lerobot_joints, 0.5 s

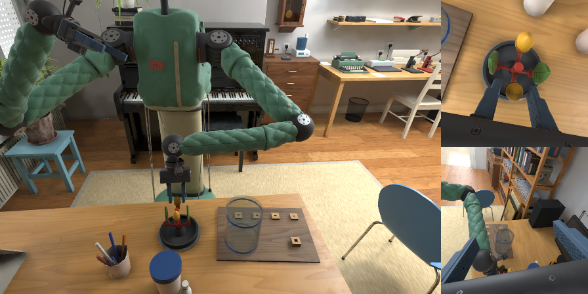R joints 58 39 -26 131 -90 69 -19, 609 -59 686, 26 89 -37, 91 -11 39, 110. L joints 59 40 -85 123 -141 88 87, 644 82 159, 38 3 -92, 8 -100 0, 38. Torso joints 792. Camera 1322 226 840, -84 2 -55, 2 100 2
{"right_j1.pos": 58.3, "right_j2.pos": 39.0, "right_j3.pos": -26.3, "right_j4.pos": 131.0, "right_j5.pos": -90.1, "right_j6.pos": 69.2, "right_j7.pos": -19.4, "right_grip.pos": 100, "left_j1.pos": 59.4, "left_j2.pos": 40.4, "left_j3.pos": -85.1, "left_j4.pos": 122.5, "left_j5.pos": -140.6, "left_j6.pos": 88.0, "left_j7.pos": 86.6, "left_grip.pos": 35, "t1.pos": 792.2}

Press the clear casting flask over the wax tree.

{"right_j1.pos": 58.4, "right_j2.pos": 39.0, "right_j3.pos": -26.4, "right_j4.pos": 131.0, "right_j5.pos": -90.1, "right_j6.pos": 69.3, "right_j7.pos": -19.4, "right_grip.pos": 100, "left_j1.pos": 62.4, "left_j2.pos": 43.5, "left_j3.pos": -82.9, "left_j4.pos": 125.4, "left_j5.pos": -136.0, "left_j6.pos": 89.4, "left_j7.pos": 85.0, "left_grip.pos": 35, "t1.pos": 791.9}
